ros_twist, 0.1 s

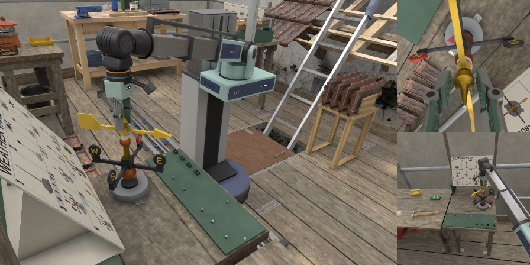R 383 -736 1028, 0 0 -100, 63 -78 0, 34. Base. Camera 1090 -981 1424, -69 51 -51, 57 82 5

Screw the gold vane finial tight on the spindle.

twist: {linear: {x: 0.000, y: 0.000, z: 0.000}, angular: {x: 0.01, y: 0.00, z: 2.22}}
gripper: {position: 0.034}
cmd_vel: {linear: {x: 0.000, y: 0.000}, angular: {z: 0.00}}
